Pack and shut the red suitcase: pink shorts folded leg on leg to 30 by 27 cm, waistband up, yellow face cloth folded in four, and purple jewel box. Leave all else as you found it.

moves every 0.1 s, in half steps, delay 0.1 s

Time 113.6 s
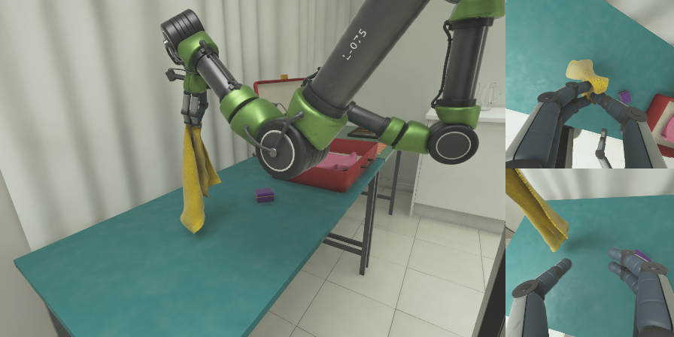C519 R505554444429566524537507592052t500465646i512534647m488535647e626544411 L461528431481596519533488594000t500510644i512494646m488496645e518527358

R478496493514486511500 L495500523496518502500
R481498493513488510500 L496500521496516502500
R483496494511488509500 L499500516496512502500
R487496494509490508500 L499500513497510501500
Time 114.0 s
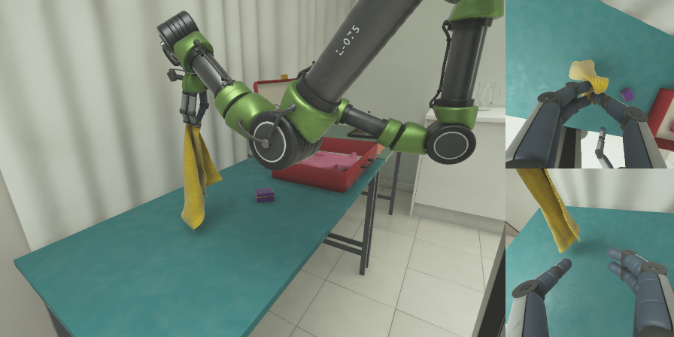C519 R502553444424561523531502595052t500465646i512534647m488535647e625544411 L460528435482597519541490591000t500510644i512494646m488496645e516525360

R492498497
hold
hold
R501498498
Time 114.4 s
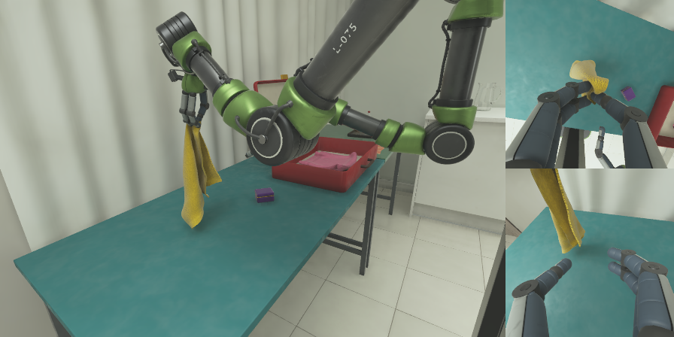C519 R500553443421558522527500596052t500465646i512534647m488535647e624544412 L459528436483597518544491589000t500510644i512494646m488496645e515523362

hold
hold
hold
hold
hold
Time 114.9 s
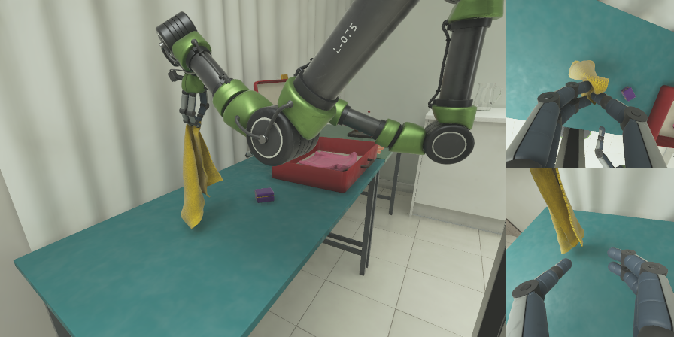C519 R500553443421558522527500596052t500465646i512534647m488535647e624544412 L459528436483597519544491589000t500510644i512494646m488496645e515523362

hold
hold
hold
hold
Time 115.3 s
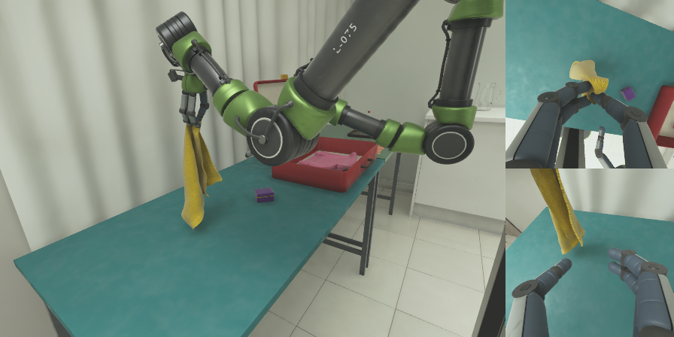C519 R500553443421558522527500596052t500465646i512534647m488535647e624544412 L459528436483597519544491589000t500510644i512494646m488496645e515523362

hold
hold
hold
hold
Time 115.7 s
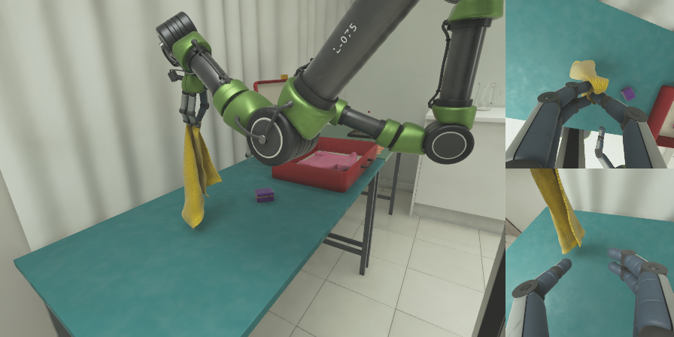C519 R500553443421558522527500596052t500465646i512534647m488535647e624544412 L459528436483597519544491589000t500510644i512494646m488496645e515523362

hold
hold
hold
hold
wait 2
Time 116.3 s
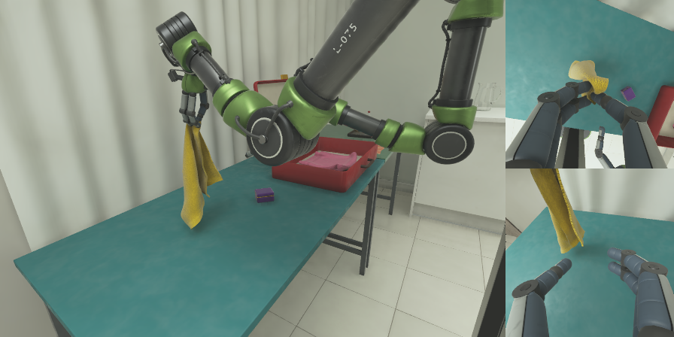C519 R500553443421558522527500596052t500465646i512534647m488535647e624544412 L459528436483597519544491589000t500510644i512494646m488496645e515523362

hold
hold
hold
hold
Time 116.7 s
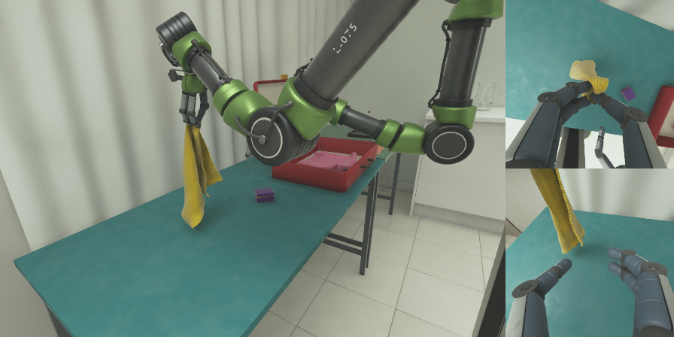C519 R500553443421558522527500596052t500465646i512534647m488535647e624544412 L459528436483597519544491589000t500510644i512494646m488496645e515523362

hold
hold
hold
hold
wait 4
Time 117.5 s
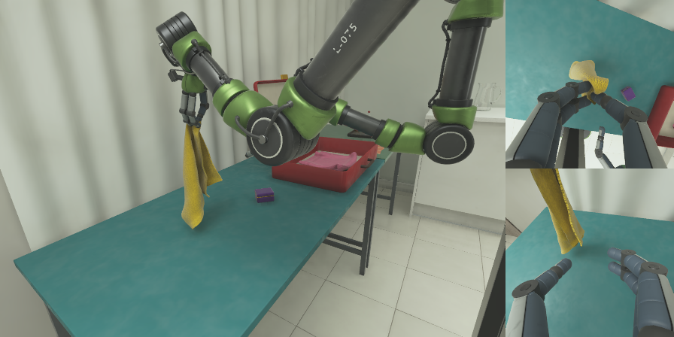C519 R500553443421558522527500596052t500465646i512534647m488535647e624544412 L459528436483597519544491589000t500510644i512494646m488496645e515523362

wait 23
R494502491503502499500t500504500i500496500m500497500
R486506484507502500500t500505500i500494500m500495500
R474508474511504497500t500505500m500495500
R467512470515504495500t500505500i500494500m500495500
